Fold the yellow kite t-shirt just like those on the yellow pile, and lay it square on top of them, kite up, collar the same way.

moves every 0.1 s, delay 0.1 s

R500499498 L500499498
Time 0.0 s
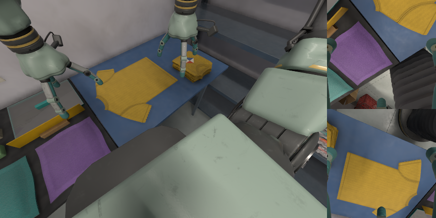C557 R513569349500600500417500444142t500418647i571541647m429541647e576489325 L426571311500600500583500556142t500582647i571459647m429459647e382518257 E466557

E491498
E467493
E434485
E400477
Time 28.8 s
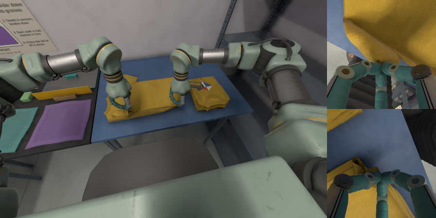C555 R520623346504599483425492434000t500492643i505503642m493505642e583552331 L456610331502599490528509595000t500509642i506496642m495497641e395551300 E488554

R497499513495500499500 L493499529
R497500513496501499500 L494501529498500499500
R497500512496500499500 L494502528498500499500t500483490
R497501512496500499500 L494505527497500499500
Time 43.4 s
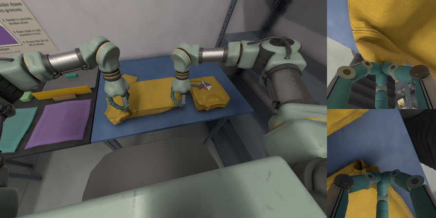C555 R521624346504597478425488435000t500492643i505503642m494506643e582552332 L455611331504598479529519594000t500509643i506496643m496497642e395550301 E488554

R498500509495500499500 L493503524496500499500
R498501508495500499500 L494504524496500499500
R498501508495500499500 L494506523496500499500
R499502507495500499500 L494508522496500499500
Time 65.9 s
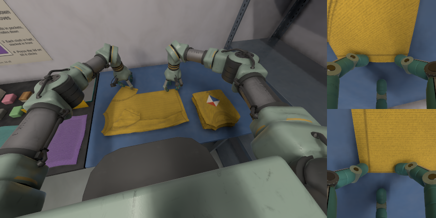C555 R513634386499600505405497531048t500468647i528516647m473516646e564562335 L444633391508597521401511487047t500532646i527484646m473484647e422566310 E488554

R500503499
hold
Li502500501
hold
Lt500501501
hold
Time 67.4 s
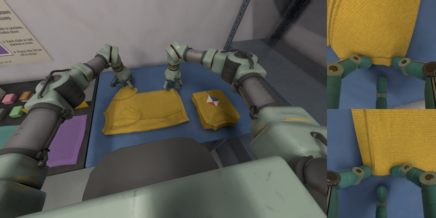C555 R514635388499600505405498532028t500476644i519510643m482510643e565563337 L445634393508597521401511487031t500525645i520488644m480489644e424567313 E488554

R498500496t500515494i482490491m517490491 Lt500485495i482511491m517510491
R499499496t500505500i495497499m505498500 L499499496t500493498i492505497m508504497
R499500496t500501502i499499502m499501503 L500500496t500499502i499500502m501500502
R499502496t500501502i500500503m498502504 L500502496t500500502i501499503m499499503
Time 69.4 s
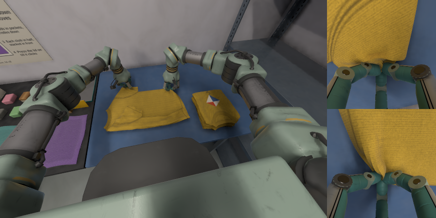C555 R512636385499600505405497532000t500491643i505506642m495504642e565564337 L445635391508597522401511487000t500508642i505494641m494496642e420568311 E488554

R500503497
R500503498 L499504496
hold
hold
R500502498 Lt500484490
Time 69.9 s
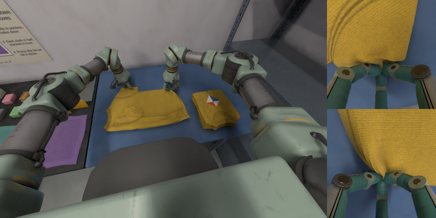C555 R512636385499600505405497532000t500491643i505506642m495504642e565564337 L444635391508597522401511487000t500508642i505494641m494496642e420568311 E488554

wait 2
R500501498501500500500 L500500496
R500500497 L500497495500500500500
R500499497502499500500 L501494494501500501500
R501498497503499500500 L501490493
R501496497503499500500t500518489 L501487493502500502500
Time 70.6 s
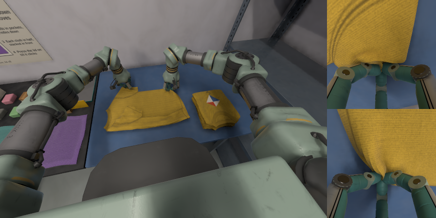C555 R510635383499600506405497531000t500491643i505506642m495504642e565563335 L443634388508597522401511487000t500508642i505494642m494496642e417567309 E488554

R501495496503499500500 L501485493503501502500
R501494496504499500500 L502484492
R501493496504499501500 L502484492503501502500
R501493497504499501500 L502483491
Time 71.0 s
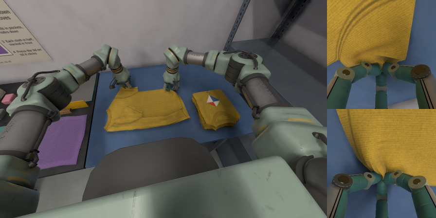C555 R510634382499600510405496530000t500491643i505506642m495504642e567562334 L443630387506597524401509488000t500508642i505494642m494496642e413565307 E488554

R501493497504499501500 L502483490503501502500
R501493496505498500500i478484481 L502483489503501502500
R501493495505498500500 L502483487503501502500
R501493495505498500500 L502483486503501502500
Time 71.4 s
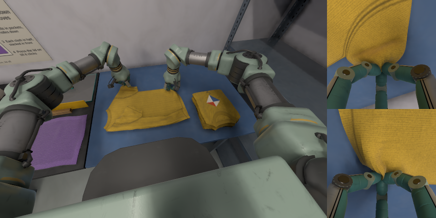C555 R511632381498599514404494528000t500491643i505506643m495504642e570562334 L444625384504596527401507489000t500508642i505494642m494496642e408563306 E488554

R501493494505499501500 L502483485503501502500
R501493494505499501500 L503484484503501502500
R502493493505499501500 L503484483503501503500
R502493493505498500500 L504485481503501503500
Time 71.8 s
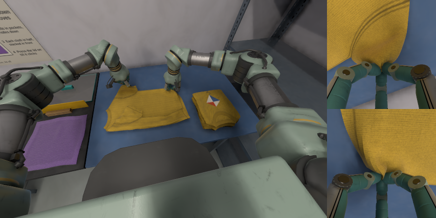C555 R511630380497598520404492526000t500491643i505506643m495504642e573561333 L445620380502595530401505491000t500508642i505494642m494496642e403560304 E488554

R502493493505498500500 L503486480503501503500
R502494492505498500500 L504487479504502502500
R502494492505498501500 L503489479504502502500
R502495491505498501500 L505491477503501502500
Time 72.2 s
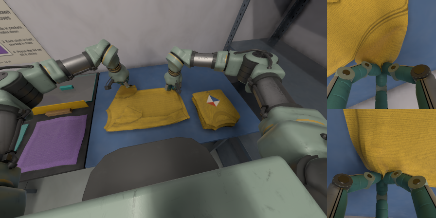C555 R512628378496597525403490524000t500491643i505506643m495504642e576560332 L446616375500594534400502492000t500508642i504494642m494496642e399557302 E488554

R502495491506498501500 L505492477503501503500
R503496491506499500500 L505493476503501503500t500483490
R503496492506499500500 L505495476504501503500
R503496491505498500500 L504496476504501503500
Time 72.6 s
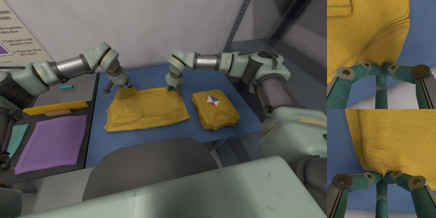C554 R513623376494595531403488520000t500491643i505506643m495504642e581557332 L448610367497593537400500492000t500508642i504494642m494496642e397552299 E488554

R503496491505498501500 L505498476503501502500
R503497491505498501500 L505500476503501502500i480515482m523513481
R503498491505498501500 L505502476503502502500
R502498492505498500500 L504504476503502503500
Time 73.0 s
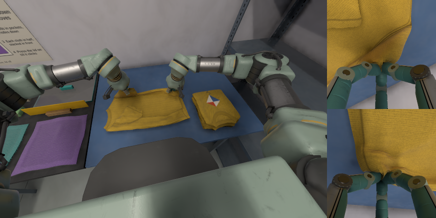C554 R514623374493593536403486518000t500491643i505506643m495504642e584557331 L450609360495591541400498493000t500508642i504494642m494496642e394551297 E488554

R502498492505499500500 L504505477503501503500
R502499491505499500500 L504506478504501503500
R502500492505499501500 L504508479504501502500
R502501492505498501500 L504509481503501502500
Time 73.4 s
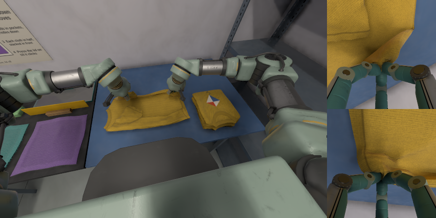C555 R514626372493591541403485516000t500491643i505506643m495504642e585561329 L450615354493589545400495496000t500508642i504494642m494497643e391556297 E488554

R502502492505498501500 L503510483503501502500
R502503493505498500500 L503511484503501503500
R502503493505499500500 L503512485503501502500
R501503494505499500500 L503512487503501502500e502505501
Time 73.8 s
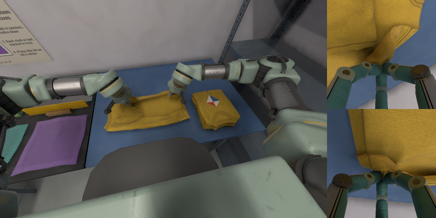C555 R514627370491588546402483513000t500491643i505506643m495504642e587562328 L451618348492587548400492497000t500508642i504494642m494497643e390558296 E488554

R501503494504499500500 L502513488503501502500e504503502
R501503495504499500500 L502512491503501502500e505496504
R501503496504499501500 L502512492502501502500e507490506
R501503496504499501500e502502499 L502512493502501502500e509483508
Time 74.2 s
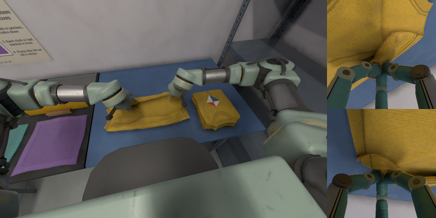C555 R515628368490586550402482511000t500491643i505506643m495504642e588564328 L452623345490585551401490497000t500508642i504494642m494497643e391558297 E488554

R501503497e500500500 L501511493e511480508
R501502497503499500500e499496501 L501510494502501501500e512480509
R501502498502499500500e500495501 L500509494502500501500e512481508
Re500495501 Le509487506
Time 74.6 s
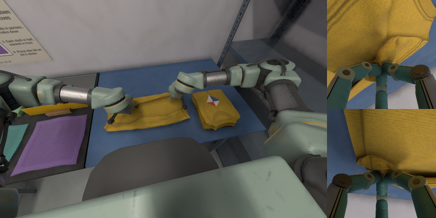C555 R515630368489584553402481510000t500491643i505506643m495504642e589564327 L452627343489584553401488498000t500508642i504494642m494497643e394552299 E488554

hold
L500500498
hold
hold
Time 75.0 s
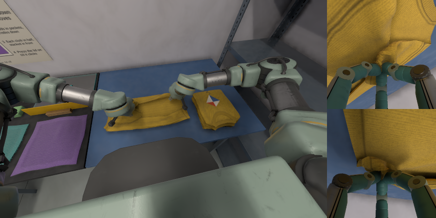C555 R515630368489583554402481509000t500491643i505506643m495504642e589563327 L452629342488583554401488498000t500508642i504494642m494497643e396549301 E488554

hold
hold
L500499500
hold
L500499500
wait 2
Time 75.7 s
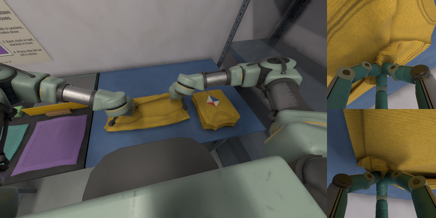C555 R515630368489583554402481509000t500491643i505506643m495504642e589563328 L452629343488583554401487498000t500508642i504494642m494497643e396549301 E488554

R500499499499500500500 L500498499499501500500
R500498499498500499500 L500498498497501499500
R500498499496500499500 L500498497495500499500
R500498500494500498500 L500498496494500499500
R500498500493500498500 L500498495493500499500
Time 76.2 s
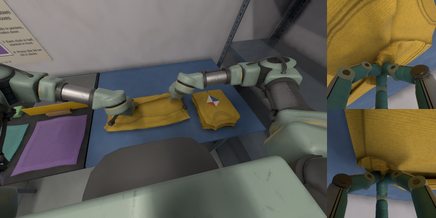C555 R515630368490585552402482510000t500491643i505506643m495504642e589562328 L452629342489585551401488499000t500508642i504494642m494497643e396549301 E488554

R500497500492500498500 L500498495492500498500
R500497500492500498500 L500497495491500498500
R500497500491500498500 L500497495491501498500
R500497500491500498500 L500497495491501498500
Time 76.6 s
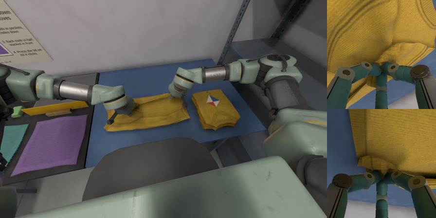C555 R516630368491589544402485511000t500491643i505506643m495504642e588561328 L452628341491590543401490500000t500508642i504494642m494497643e395548300 E488554

R500497500491500498500 L500497495491501498500
R500497501491500498500 L500498495491500498500
R500497501491500499500 L500498495491500498500
R500497500492500499500 L500498495492500498500
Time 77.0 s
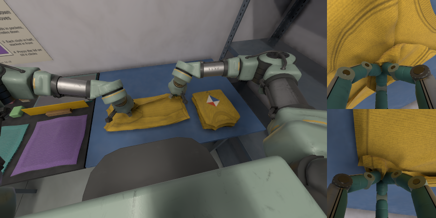C555 R516630368494594535401489512000t500491643i505506643m495504642e586559329 L452628339493594534400492502000t500508642i504494642m494497643e394548299 E488554

R500498500492500499500 L501497495493500498500e500495500
R500498500493500498500 L501497496494500499500e502497501
R500498500494500499500e492495503 L500498497494501499500e502497500
L500499497
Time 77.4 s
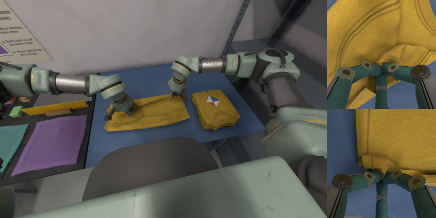C555 R516630368495596527401491513000t500491643i505506643m495504642e584558330 L453628338495596527400494502000t500508642i504494642m494497643e394546299 E488554

hold
hold
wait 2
R500498498498500499500 L500499498498499500500
R500498497496500499500 L500499498497499499500
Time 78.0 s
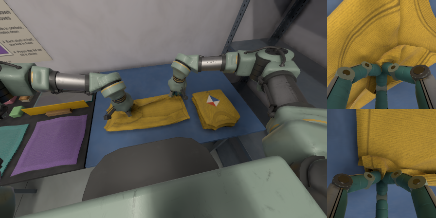C555 R516630368495597524401491513000t500491643i505506643m495504642e583557330 L453628337495597524400495503000t500508642i504494642m494497643e394546299 E488554

R500498495494500499500 L501499497495499499500
R500498495494499499500 L501499497494500498500
R500498495494500499500 L501498497494500499500
R501498495494500498500 L500498497494500499500i480515483
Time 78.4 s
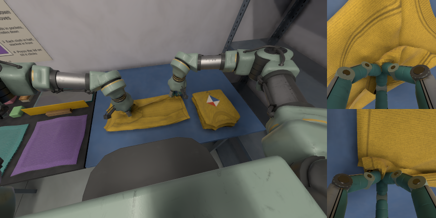C555 R516630367496598520401493514000t500491643i505506643m495504642e582556331 L453628337496598520400495502000t500508642i504494642m494497643e394546299 E488554

R500498496495500499500t500513493i485488488m515490489 L500498497495499499500t500488494i486511490m516509488
Rt500501500i499496498m501499499 Lt500501500i500503499m502501498
R500497499497500499500t500492503i510503503m490505504 L500498499498500499500t500509503i511497504m491495503
Rt500489503i513504504m487507504 L500497499498500500500t500511503i513496504m489493504
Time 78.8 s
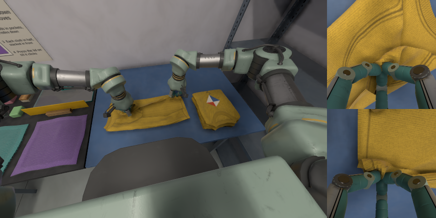C555 R516629366497599514401495514000t500491643i505506643m495504642e581556331 L453628336497599514400497502000t500509643i504494642m494497643e395546299 E488554

R500496499497500499500t500488503i513506504m487508504 L499497499497500500500t500512503i514494504m488492504
R500496499t500494501i507503502m493504502 L499496500497500500500t500506501i508496502
R500495500497500499500t500495500i505503500m495503500 L499496500497500499500t500505501i505497501m495497501
R500495500497500499500m497502500 L500496500497500499500t500504500i503498500m496498500
